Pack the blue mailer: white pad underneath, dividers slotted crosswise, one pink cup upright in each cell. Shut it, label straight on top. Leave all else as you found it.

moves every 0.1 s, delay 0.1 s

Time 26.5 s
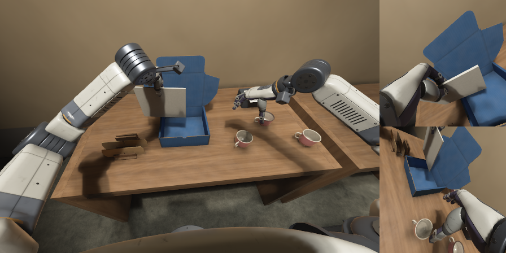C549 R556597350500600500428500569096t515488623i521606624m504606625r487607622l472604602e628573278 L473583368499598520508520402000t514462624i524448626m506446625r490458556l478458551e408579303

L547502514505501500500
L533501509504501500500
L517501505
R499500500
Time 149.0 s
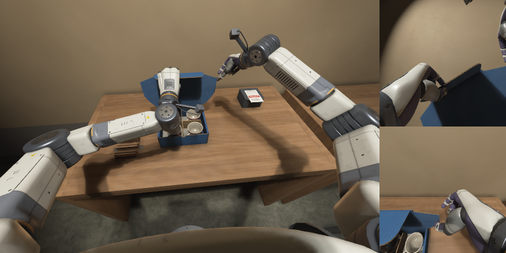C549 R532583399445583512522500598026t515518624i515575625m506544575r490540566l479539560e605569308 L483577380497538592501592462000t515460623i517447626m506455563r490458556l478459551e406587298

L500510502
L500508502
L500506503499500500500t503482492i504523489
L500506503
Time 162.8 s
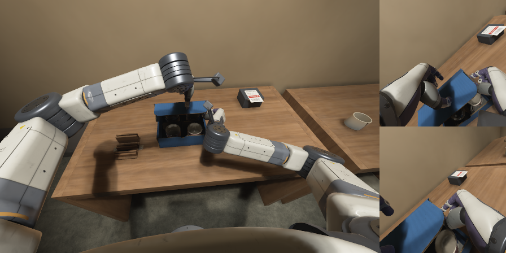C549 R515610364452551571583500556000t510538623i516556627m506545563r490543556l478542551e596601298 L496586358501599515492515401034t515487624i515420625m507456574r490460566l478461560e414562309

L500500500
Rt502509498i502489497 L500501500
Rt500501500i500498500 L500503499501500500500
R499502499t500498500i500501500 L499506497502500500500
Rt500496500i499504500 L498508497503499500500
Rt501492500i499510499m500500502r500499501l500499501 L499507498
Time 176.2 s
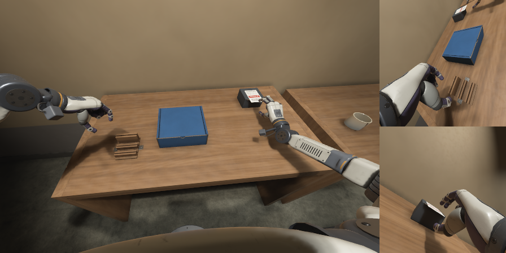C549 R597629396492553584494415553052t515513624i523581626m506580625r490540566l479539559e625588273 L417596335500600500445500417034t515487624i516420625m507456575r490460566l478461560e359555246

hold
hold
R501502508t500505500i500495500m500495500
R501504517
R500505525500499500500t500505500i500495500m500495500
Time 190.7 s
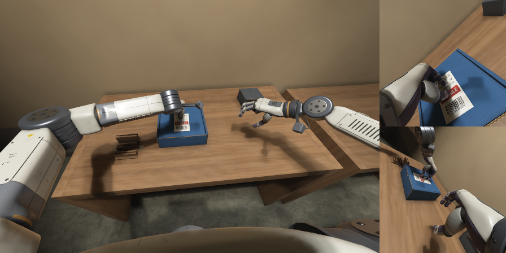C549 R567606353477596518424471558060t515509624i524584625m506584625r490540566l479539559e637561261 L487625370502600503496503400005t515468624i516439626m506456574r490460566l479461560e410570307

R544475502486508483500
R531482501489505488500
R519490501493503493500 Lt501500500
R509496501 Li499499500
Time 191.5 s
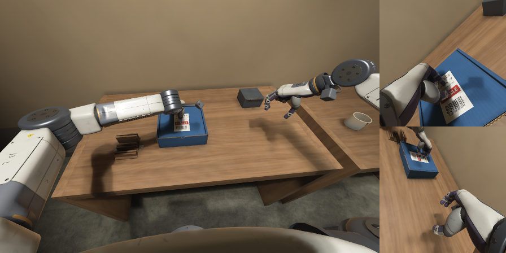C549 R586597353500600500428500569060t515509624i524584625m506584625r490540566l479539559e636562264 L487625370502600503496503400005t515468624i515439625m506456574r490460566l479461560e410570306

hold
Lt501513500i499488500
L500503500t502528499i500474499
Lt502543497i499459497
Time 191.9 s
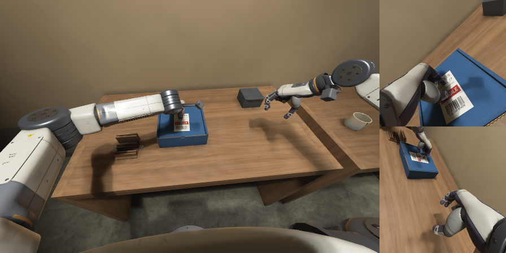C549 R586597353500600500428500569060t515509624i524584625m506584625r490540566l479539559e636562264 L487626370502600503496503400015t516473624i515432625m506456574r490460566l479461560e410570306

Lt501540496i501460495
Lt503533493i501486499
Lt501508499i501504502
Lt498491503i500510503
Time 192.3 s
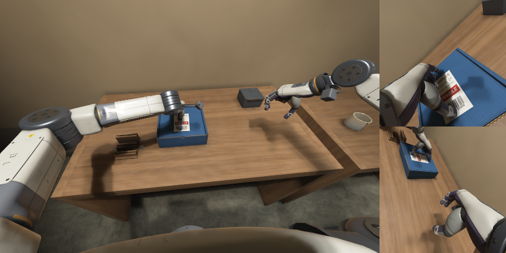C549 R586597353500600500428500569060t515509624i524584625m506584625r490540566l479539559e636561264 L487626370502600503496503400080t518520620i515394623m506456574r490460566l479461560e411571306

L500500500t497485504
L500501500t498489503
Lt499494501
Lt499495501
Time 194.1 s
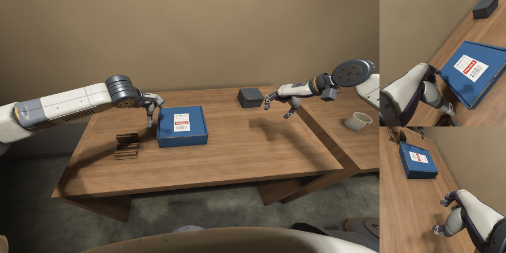C549 R586597353500600500428500569060t515509624i524584625m506584625r490540566l479539559e636562264 L455606354501600502472502404070t515512623i515396624m506456574r490460566l479461560e377558284

L445487473499513500500e461492445
L444487473499513500500e466491443
L446486473499512501500
L448487474499511501500
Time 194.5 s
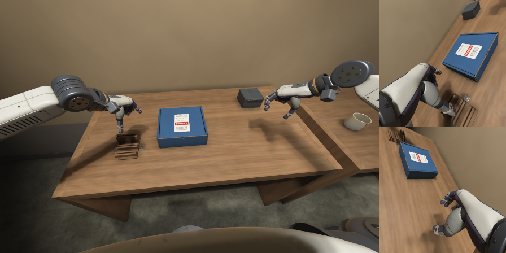C549 R586597353500600500428500569060t515509624i524584625m506584625r490540566l479539559e636562264 L433601343501600501455501411070t515512623i515396624m506456574r490460566l479461560e363555261

L453488476499511501500
L465491483499509501500
L477495490
L490498496500502500500
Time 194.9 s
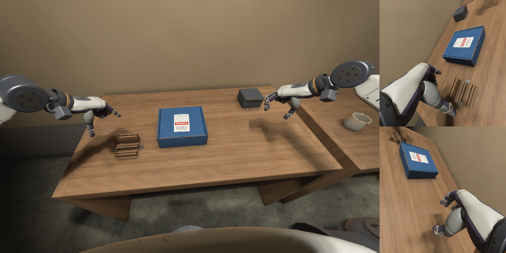C549 R586597353500600500428500569060t515509624i524584625m506584625r490540566l479539559e636562264 L418597335500600500445500416070t515512623i515396624m506456574r490460566l479461560e359554247

L496500499500501500500
L500500500
hold
hold
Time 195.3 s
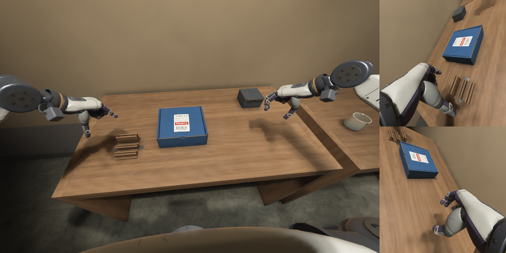C549 R586597353500600500428500569060t515509624i524584625m506584625r490540566l479539559e636562264 L417597335500600500444500417070t515512623i515396624m506456574r490460566l479461560e359554246

hold
hold
hold
hold
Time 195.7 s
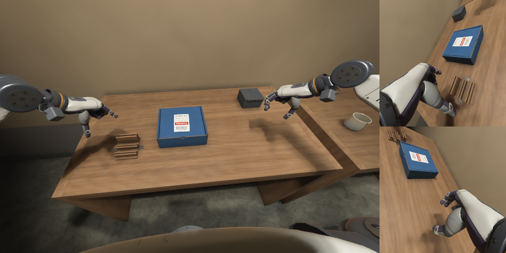C549 R586597353500600500428500569060t515509624i524584625m506584625r490540566l479539559e636562264 L417597335500600500444500417070t515512623i515396624m506456574r490460566l479461560e359554246

hold
hold
hold
hold
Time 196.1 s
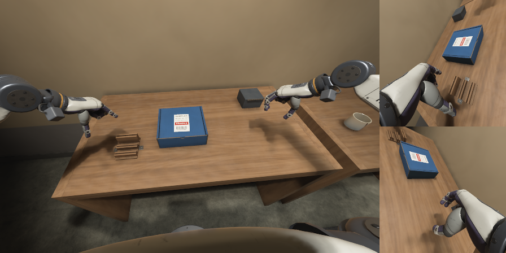C549 R586597353500600500428500569060t515509624i524584625m506584625r490540566l479539559e636562264 L417597335500600500444500417070t515512623i515396624m506456574r490460566l479461560e359554246

done
